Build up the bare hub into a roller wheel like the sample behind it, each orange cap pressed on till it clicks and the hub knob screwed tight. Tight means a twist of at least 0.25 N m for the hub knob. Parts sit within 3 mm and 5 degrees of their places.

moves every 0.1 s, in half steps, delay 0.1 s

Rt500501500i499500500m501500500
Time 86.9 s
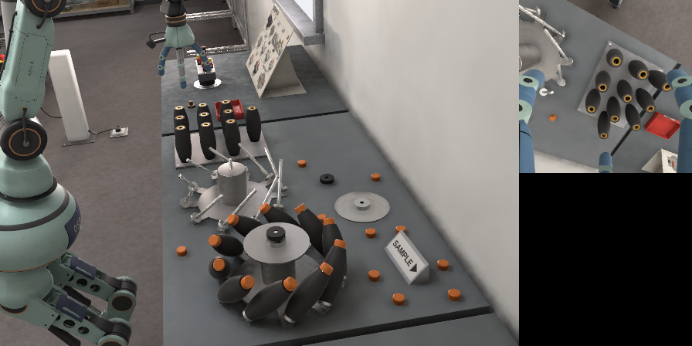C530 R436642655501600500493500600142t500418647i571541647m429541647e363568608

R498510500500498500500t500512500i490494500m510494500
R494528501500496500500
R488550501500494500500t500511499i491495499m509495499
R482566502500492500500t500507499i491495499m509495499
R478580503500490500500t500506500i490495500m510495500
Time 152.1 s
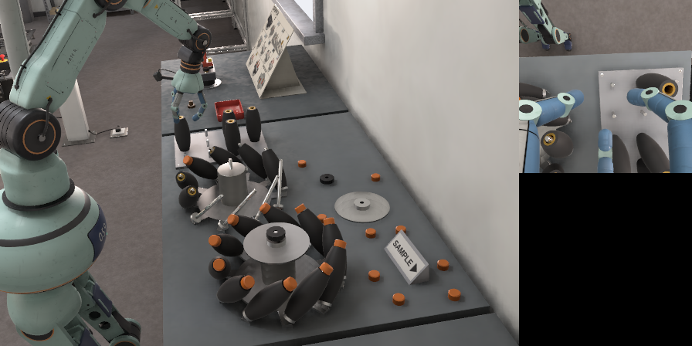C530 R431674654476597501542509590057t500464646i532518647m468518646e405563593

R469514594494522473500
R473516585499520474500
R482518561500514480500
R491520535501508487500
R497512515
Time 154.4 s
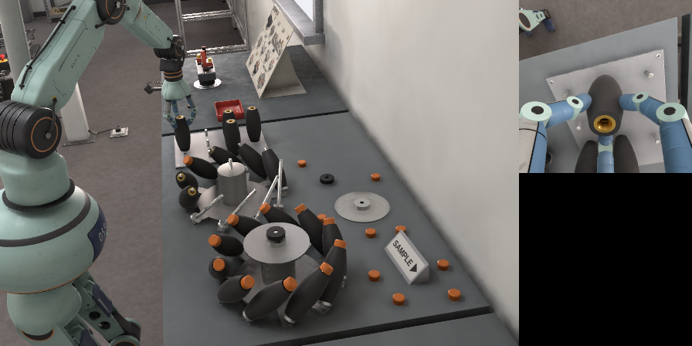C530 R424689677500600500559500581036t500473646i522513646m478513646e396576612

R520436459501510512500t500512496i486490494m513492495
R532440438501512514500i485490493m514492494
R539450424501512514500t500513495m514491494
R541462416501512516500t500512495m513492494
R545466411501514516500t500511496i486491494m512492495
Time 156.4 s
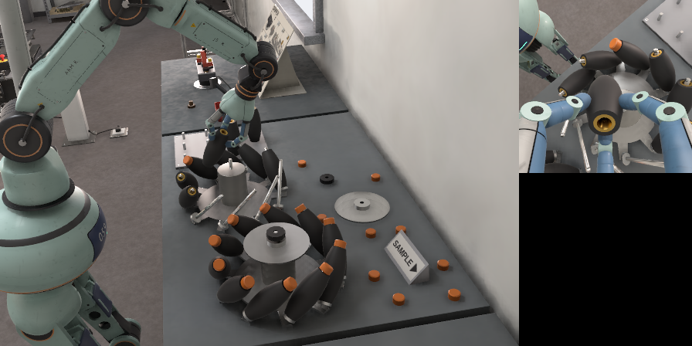C530 R467664588451585519581536547037t500473647i522513646m477513646e426565559

R544508407502514518500
R543512405502514518500
R542516407501514516500i487491494m512493495
R537518413501512516500
R531520422501512514500
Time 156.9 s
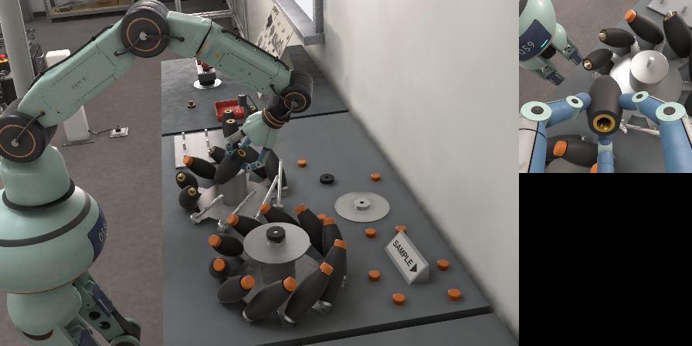C530 R477666565442577527580547538037t500473647i522513646m477513646e438578544

R516522448500508510500
R503518475499504506500
R498510492
hold
hold
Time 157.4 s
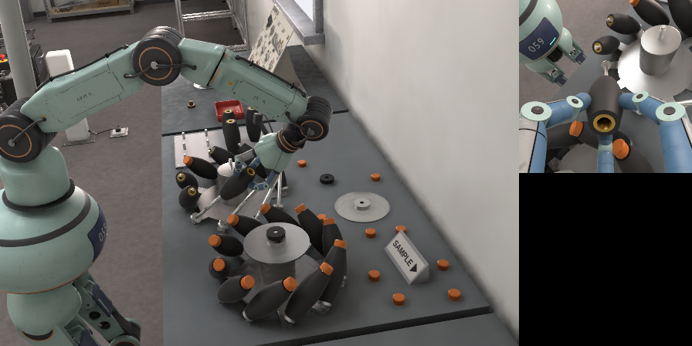C530 R482671550437571532578554531037t500473647i522513646m477513646e444589537

Rt500511496i488490494m511493495
R498500502
R497506505503500504500
R493512508505500505500
R489514506
R487514507500500502500
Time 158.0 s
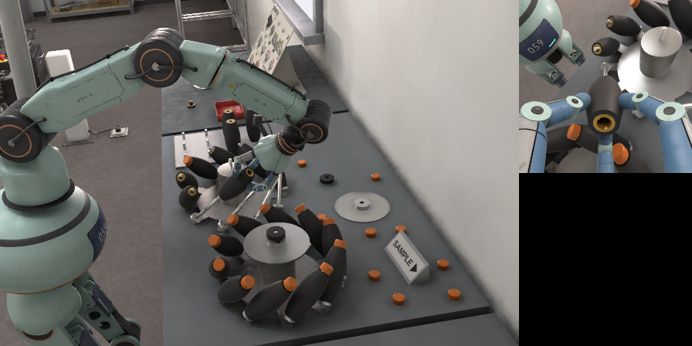C530 R482672551436570533577555532037t500473647i523512646m477513646e444590537

R480522510
R469534517
R456546524
R445558528
R441564531
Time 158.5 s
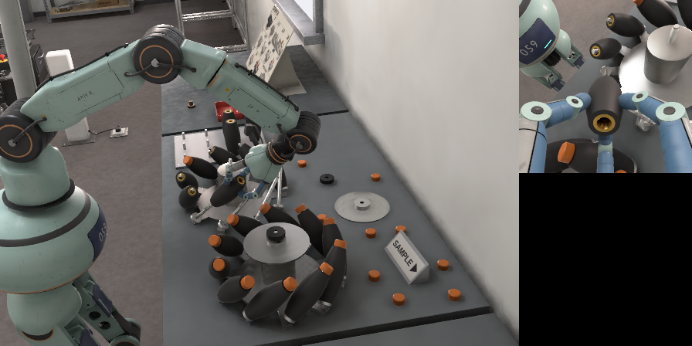C530 R474681555436569533576556533037t500473647i523512646m477513646e444588539

R445562530
R457546521
R468532515
R485516507t500512496i487490494m511492496
R496504503
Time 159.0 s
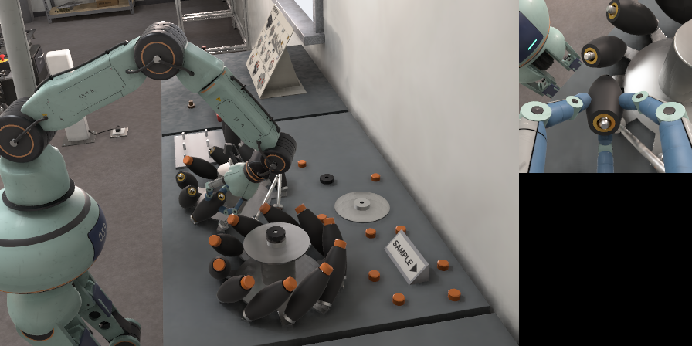C530 R461696562436569534576556533037t500473647i523512646m478513646e444588542

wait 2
Rt500506498i493495497m505496498
R500500500t500501500i499500500m501500500
Rt500498500i502501500m498501500
R504496497t500496500i504502500m497502500
R515484493m497502500
R528468488499498496500
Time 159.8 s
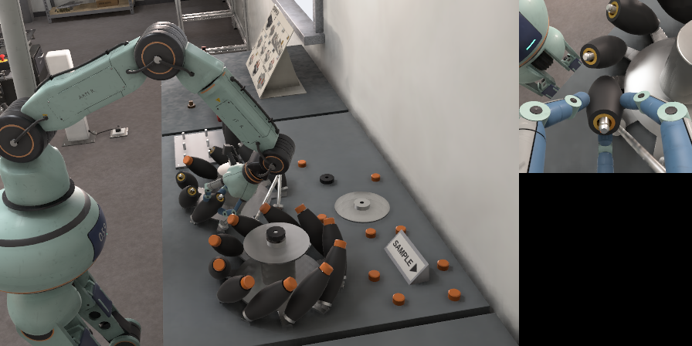C530 R461696562436569534576556533042t500470647i525514647m475514647e444588542

R545446489497492486500m498501500
R558432492497484476500i501501500
R570438502496478472500
R583456507494478473500
R590480512494478473500
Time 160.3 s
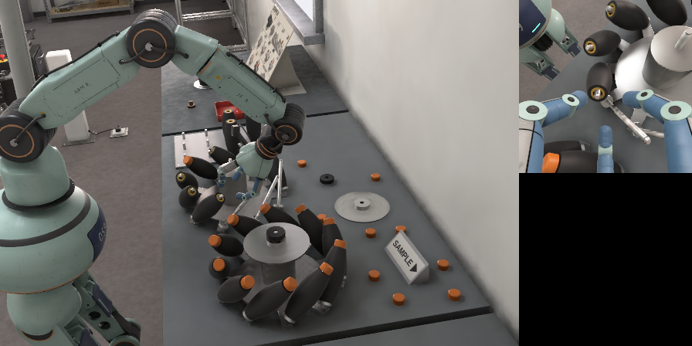C530 R475682560444579525580544540047t500468647i527515647m473515647e440581544

R595502513496478470500
R593520513496480470500
R589534514496480470500
R582544511496480470500
R580552512496478470500
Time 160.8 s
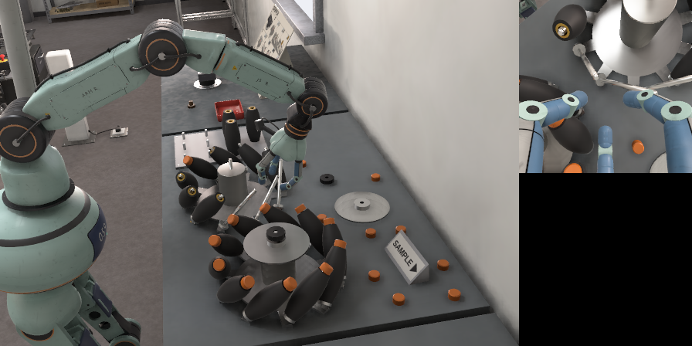C530 R500683563463592512580525555047t500468647i527516647m473516647e444590550

R576558511495478468500
R571562509495480468500
R565566509495480468500
R557568506496480470500
R540558504495486478500
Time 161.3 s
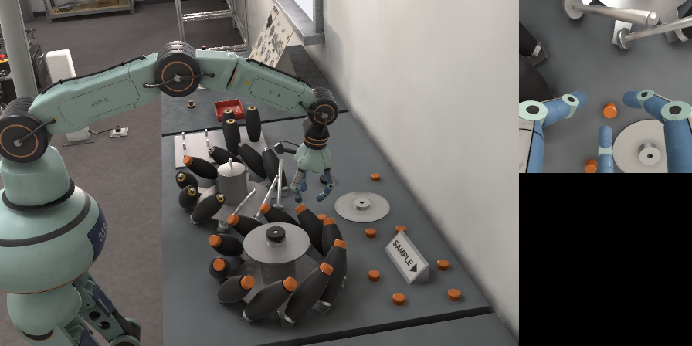C530 R521699565488599503571506570047t500468647i527516647m473516647e449604554

R521546502497490484500
R508526500
hold
hold
hold
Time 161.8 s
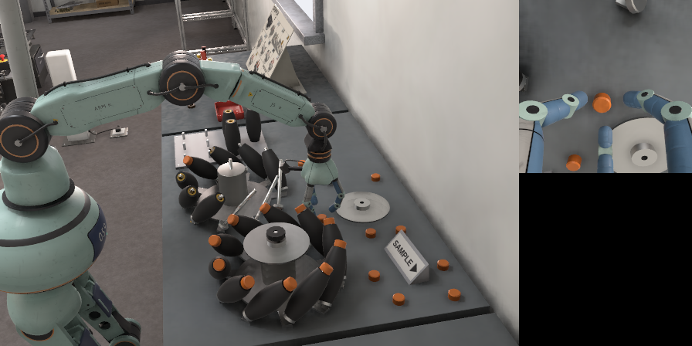C530 R528708566500600500566500575047t500468647i527516647m473516647e450609555

R505512495
R509526492500500498500
R507530492
R504528497
R500518500
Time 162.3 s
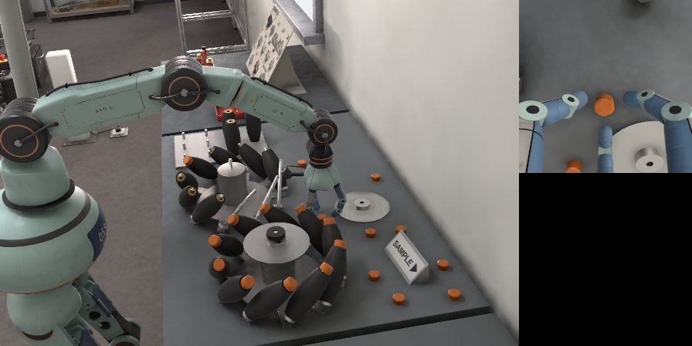C530 R529713565500600500566500575047t500468647i527516647m473516647e451613555

hold
hold
hold
Rt500507500i495497500m505497500
Rt500513500i490494500m511494500
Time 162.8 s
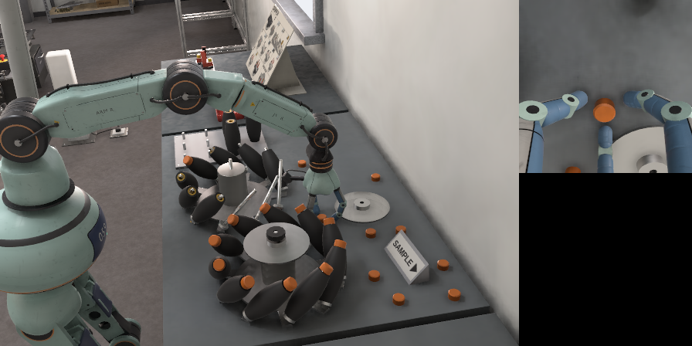C530 R529715565501600500566500575047t500468647i527516647m473515647e451614555

Rt500513500i490494500
Rt500503499i497498499m503498499
Rt500511495i487493494m513493494
Rt500504499i497499499m503498499
Rt500510497i490494496m511494496
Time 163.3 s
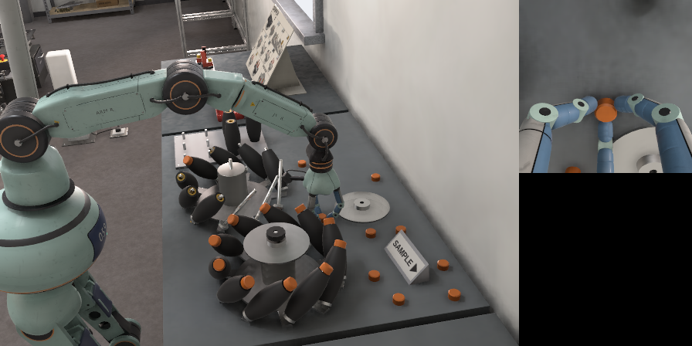C530 R529715565501600500566500575022t500482645i517509645m484509645e451614555

Rt500516493i481489490m519489489
R500496500t500521489i475485484m526485483
R500478500500498498500t500518490i478487486m523486485
R495454505499496496500t500516492i481489489m520488488
R480434523498492490500t500515493i482490490m518489490
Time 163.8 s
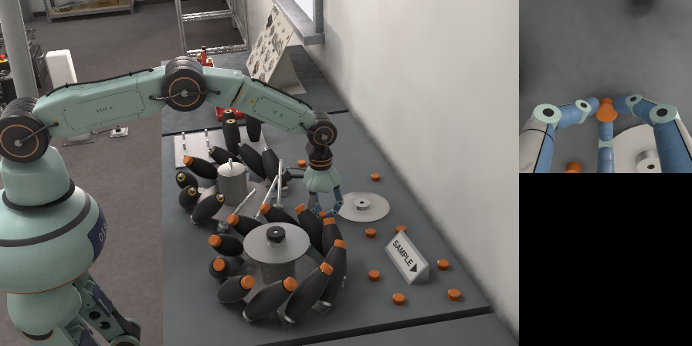C530 R529712565502600500565499576019t500483646i516509645m484509646e451612555

R466426542497488484500t500514493i483491491m517489490
R452426555496484482500t500513494i484491492m516490491
R443434561496484482500i485491492
R438440564496484480500t500512494m515491492
R434444565496484480500i485492492
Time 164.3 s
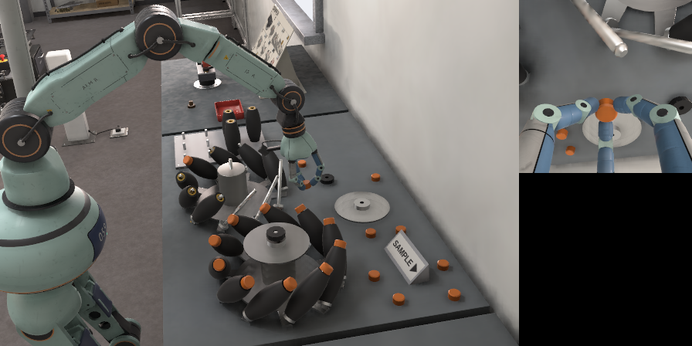C530 R517693578518598498554492584020t500483646i516509646m484509646e440584561

R432452563496484482500m514491492
R430458564496484482500i486492492
R426462565496484482500t500511495
R422466566496482482500
R419472564494482483500
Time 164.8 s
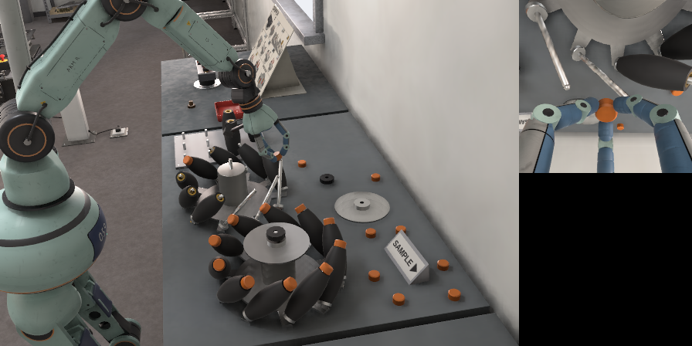C530 R501681594534594499540487591020t500483646i516509646m484509646e421563569

R419478562494484483500
R417484561496484480500
R412490559496484480500
R412498555496484480500
R411504552496484480500
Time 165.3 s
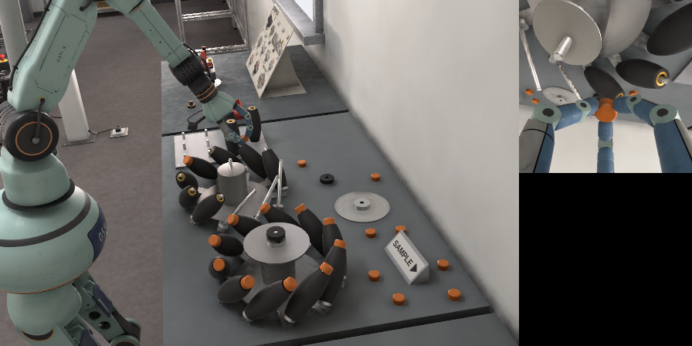C530 R475675613553585502520485597020t500483646i516509645m484509646e405553576

R408512548498484480500
R407520544498484480500
R413530535496484482500
R424536526497486484500
R448534517498490488500
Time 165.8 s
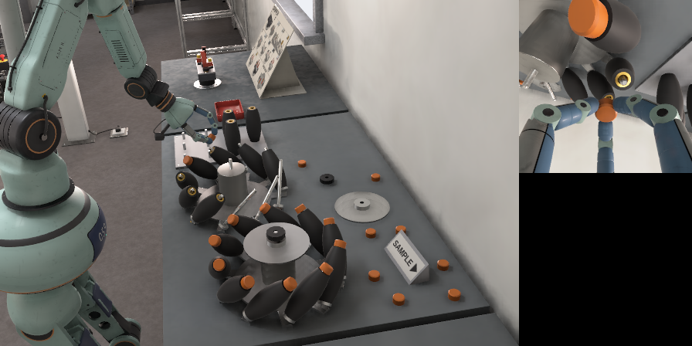C530 R453679624566575508504486599020t500483646i516509645m484509646e395554588

R475528509498492492500
R493516504
hold
hold
R508508498
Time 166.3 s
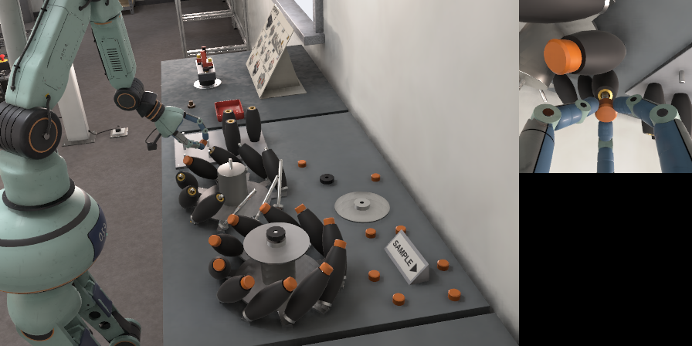C530 R445685627570571511497487599020t500483646i516509645m484509646e393558596

R516516501
R519520502
R519520502
R519518502
R517518503
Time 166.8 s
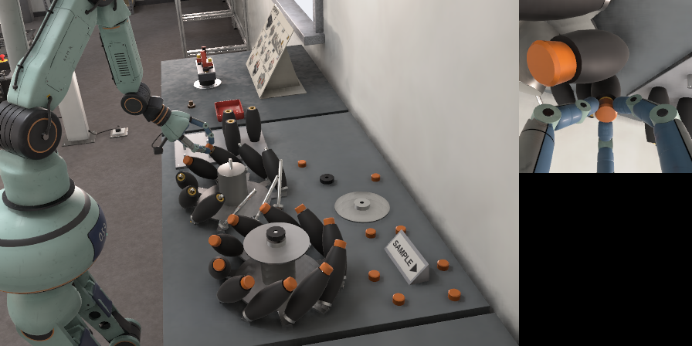C530 R450690627570571511497487599020t500483646i516509645m484509646e397562597

R511512502
R506506501t500512494i487493494m515491492
R500500498t500514493i486492493m518490491
R495494497t500515493i485491493
R496494499i484491492m518489490
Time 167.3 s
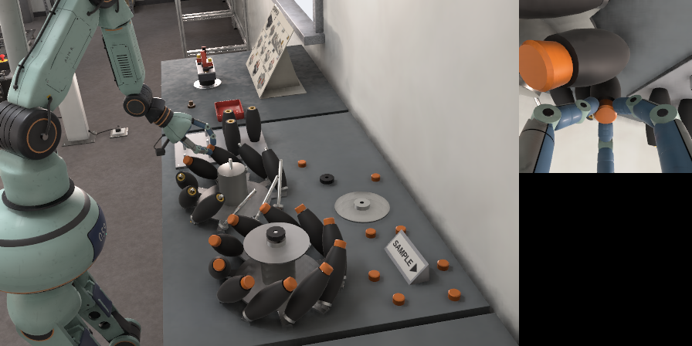C530 R451690627570571511497487599020t500483646i515509645m484510645e398563598

R496496499t500514493
Rt500513493i485491492m516490491
Rt500513494i486492493m515491492
Rt500509496i490494495m511493495
Rt500503499i496498499m504498499
R496496499t500499500i501500500m499500500
R496496499t500497500i503502500m498501500
R494494499t500495499i504502499m496502499
R485486499498500502500t500482499i515509499m485509499
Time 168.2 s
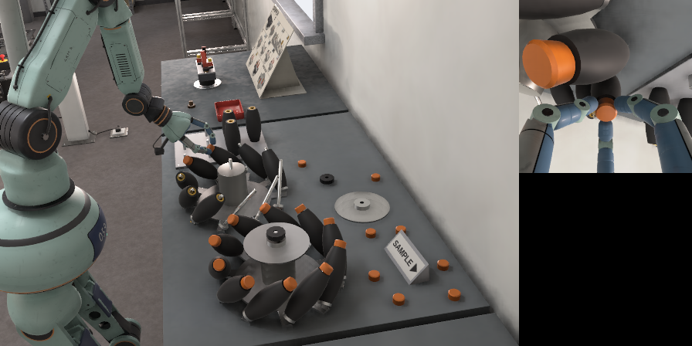C530 R450690627570571511497487599024t500481647i518510646m482511647e398562598

R477474497497500507500t500483500i514508501m486508500
R466460493495496513500t500488500
R458452493492492522500i504502501m496502501
R459452498493492524500
R471456508494492522500
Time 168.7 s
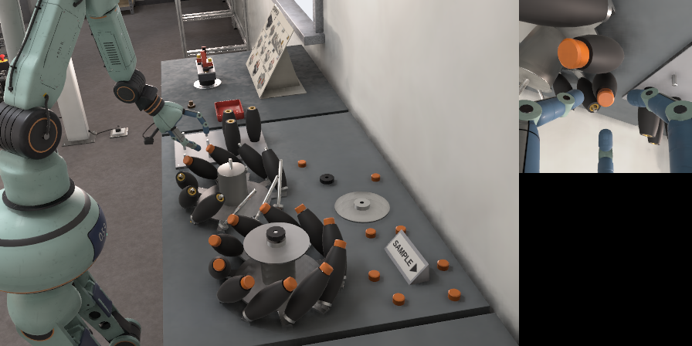C530 R442681626562578510495491599057t500463646i532518647m468519646e391552589

R490456529494492520500
R508456549494494520500
R519454563494494522500
R524452566494492522500
R517460552495494515500
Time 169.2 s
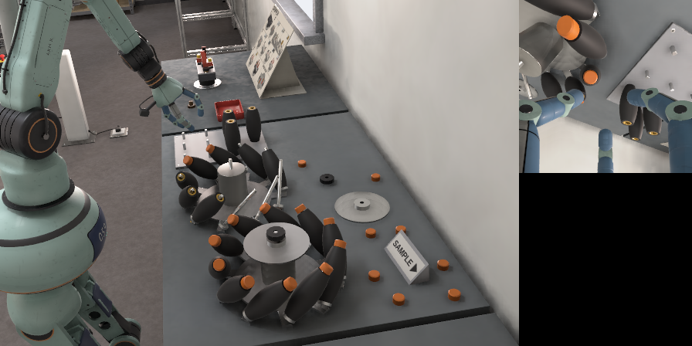C530 R440669635545589509490495599058t500463646i532518647m468518647e387547580

R505470534498496511500
R499484516
hold
R500500500
hold
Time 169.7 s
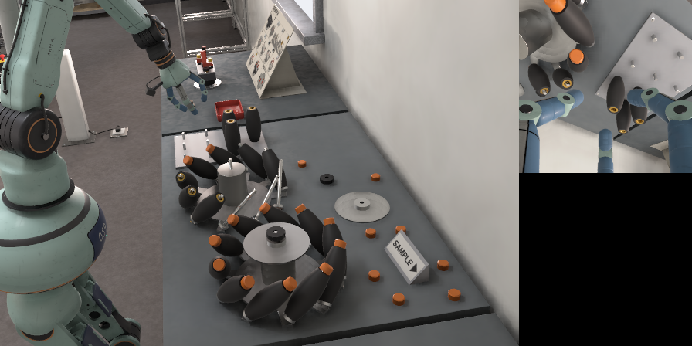C530 R442662643537592508487496599058t500463646i532518647m468518647e387547581

B501500500
B508499500
R502500500 B522496500
B537493500
B548491500
B554490500
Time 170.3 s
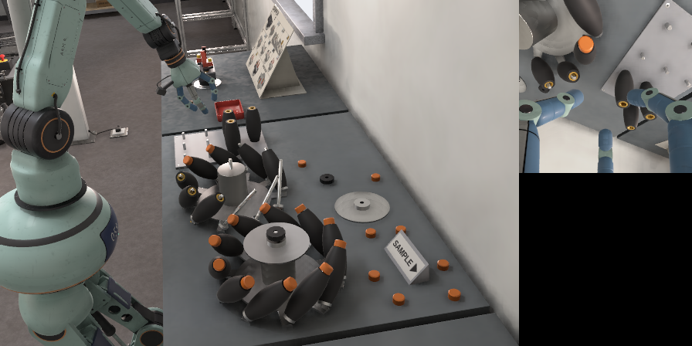C530 R449662643538592508487496599058t500463646i532518647m468518647e396547580

B552490500
B545491500
B533494500
B518497500
hold
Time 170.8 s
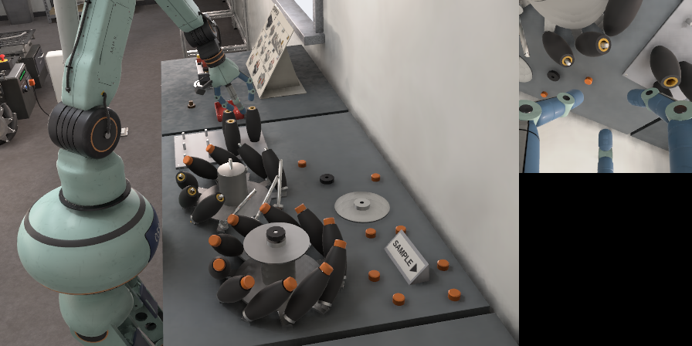C530 R478662639537593508487496599058t500463646i532518647m468518647e422547577

hold
hold
hold
hold
hold
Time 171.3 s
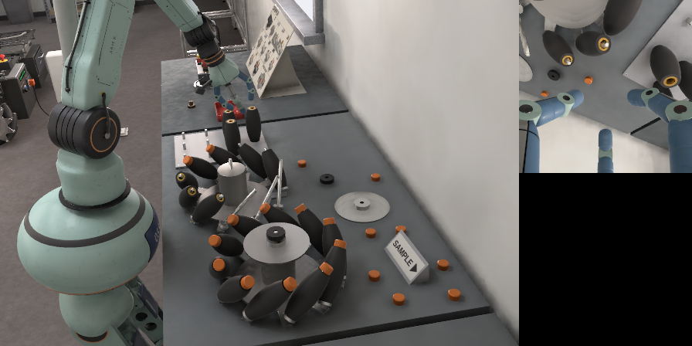C530 R477662639537592508487496599058t500463646i532518647m468518647e423547577

hold
hold
hold
hold
R493510516499504506500
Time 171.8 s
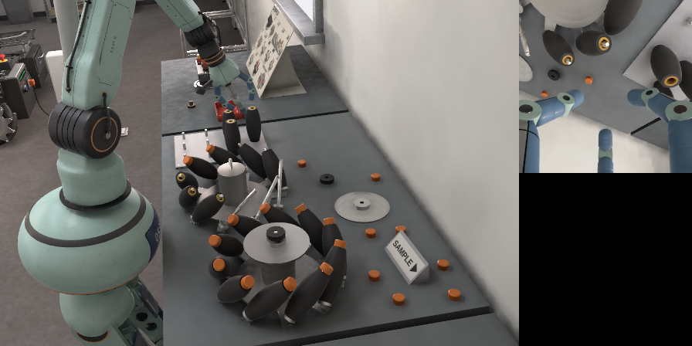C530 R477662639537592508487496599058t500463646i532518647m468518647e423547577

R485520534499510513500
R478526552500514518500
R474528563499518523500
R472530563497520525500
R476534558499520527500
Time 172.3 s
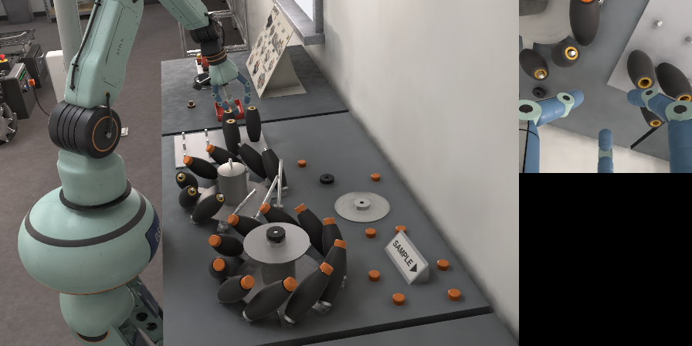C530 R473667650526597504498496600058t500463646i532518647m468518647e426553586

R478536552499520527500
R483538546499520527500
R490534531500516520500
R495528515501510512500
R499516504501504506500
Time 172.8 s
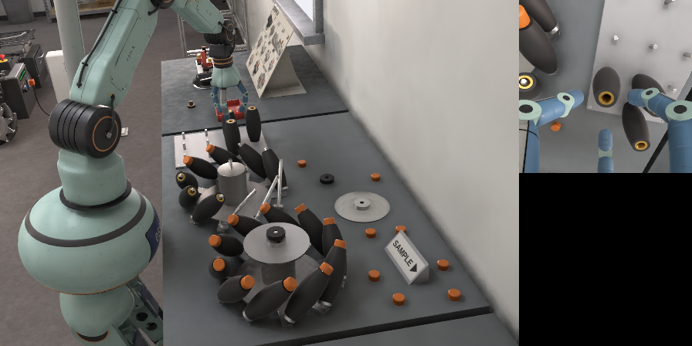C530 R466678663502600499518500598058t500463646i532518647m468518647e432566599

hold
R500500500
hold
R500504500t500505501i495497500m506497500
R502530500502500500500t500511501i490494500m510494500
R502556498t500508500i493496500m507496500
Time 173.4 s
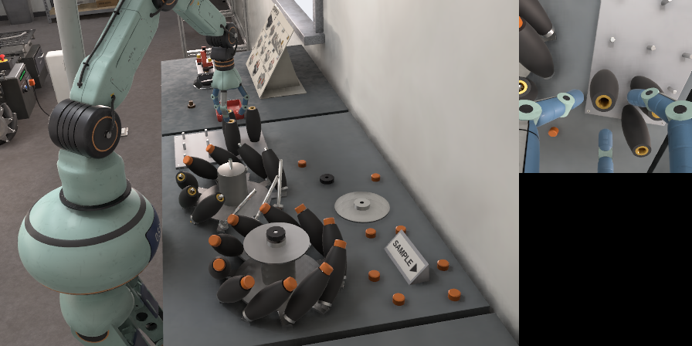C530 R466679663500600500519500598057t500463646i532518647m468518647e433568600

R500554498t500507498i491495497m510494497
R500536500t500503500i497498500m503498500
R500520498t500508498i491495497m509495497
Rt500515495i485492494m515491493
Rt500518493i481489491m520488490
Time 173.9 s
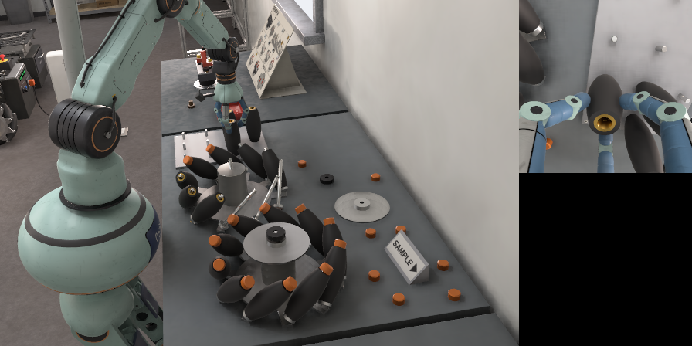C530 R467690663500600501519499598038t500472647i522513646m477514647e436573603

Rt500515494i484490492m517489491
Rt500514495i486491494m515490493
R500500500t500513495i487491494
R500482500i488491494m514490493
R502456500t500512496m513490494
R512428489498502502500t500511496i489493495m512491495
R523412475495504505500t500510496i491494496m510492495
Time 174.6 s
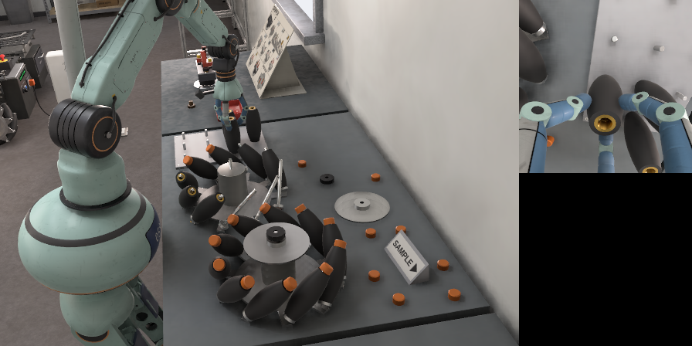C530 R467688663500600500519499598036t500473647i522513646m478514646e435570602

R538416457489506508500t500511496i490494496m511491495
R549432443486510511500t500512495i488493495m512490494
R557446433486512513500
R560456424485512515500
R557468421485514515500m513490494
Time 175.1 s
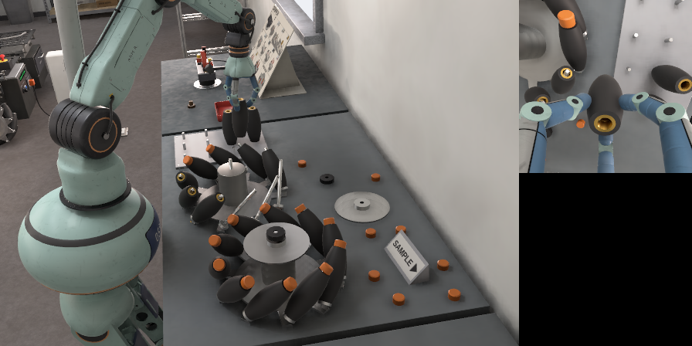C530 R476667652493600493525508597036t500473647i522513646m477513646e438564592

R556476415485516517500t500513495i488492494
R555482413485518517500i488491494m514490493
R553486411485518517500
R548492408488518519500
R545498405488520521500i487492494m513489493
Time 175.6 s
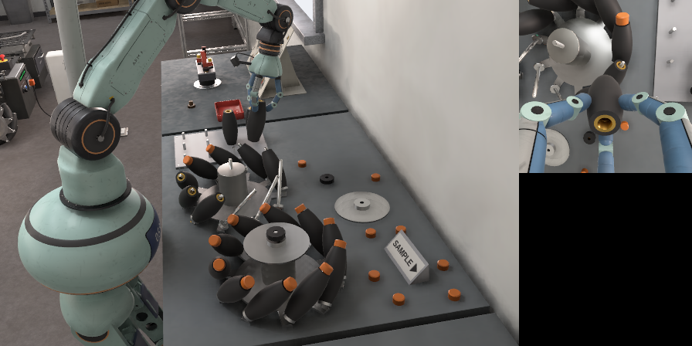C530 R492660626474595482537527589036t500473646i522513646m478514646e449566584

R543502403488522521500
R539506404488522521500
R532510401490522521500
R528516400490522521500
R524520401490522522500
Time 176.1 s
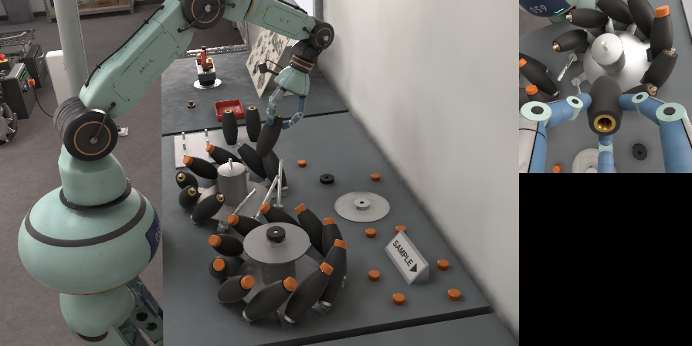C530 R503661599452586481547543577036t500473646i522513646m477513646e463573573

R522524401492524522500
R513528407492524518500
R506532411491522516500
R497528437495516513500
R493522465495508507500
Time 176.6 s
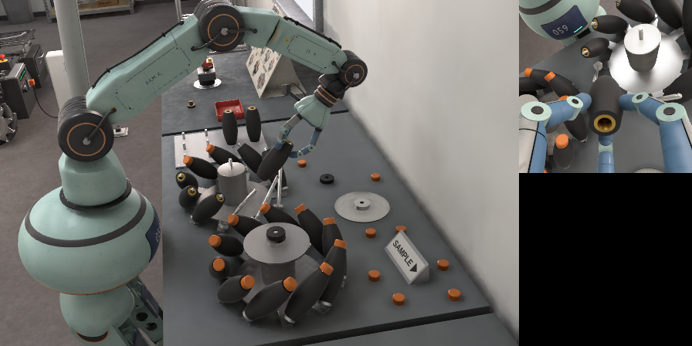C530 R507667573433574488553558562036t500473646i521513646m477513646e474582560

R493512487496502503500
Rt500514495i487490494m514489493
R500500500500500500500
hold
hold
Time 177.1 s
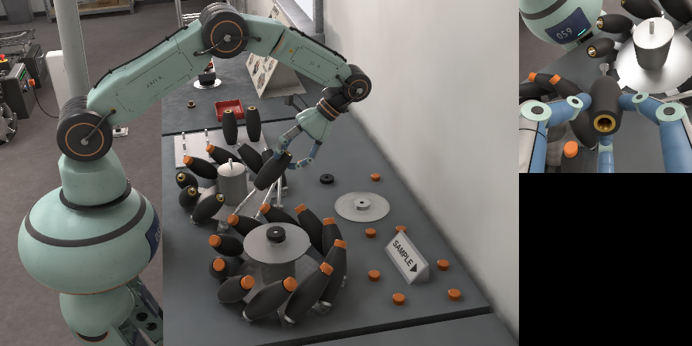C530 R506671568431571490554561558036t500473647i522513646m477513646e475584558

R499504496501500504500
R498512490499500506500t500513495i488491494m513489494
R494514491499502506500
R487514497
R477522497500500500500
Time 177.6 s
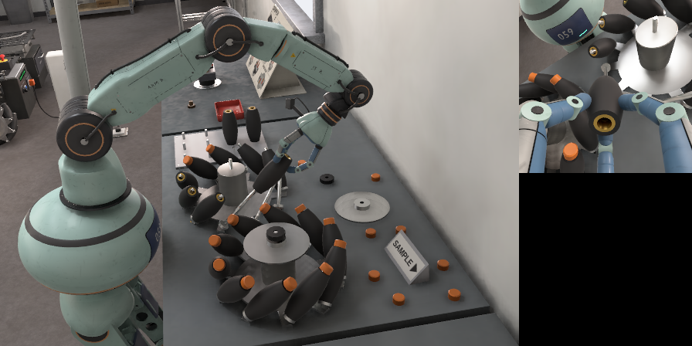C530 R505673567428569490552563558036t500473647i522513646m477513646e477586557

R466532495
R450548494
R439560492
R434564489
R437562491
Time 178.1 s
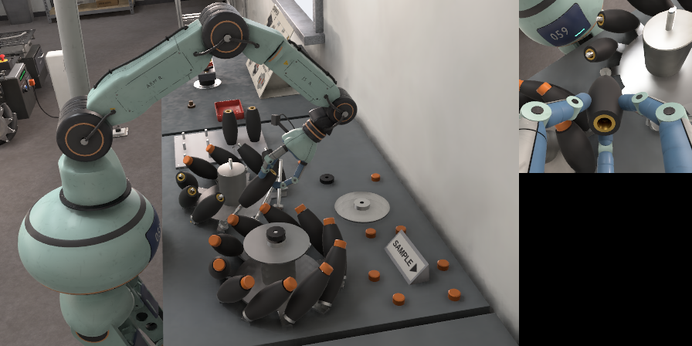C530 R494684565428569490552563558036t500473647i522513646m477513646e475584557

R447550493
R464534495
R483516497
hold
hold
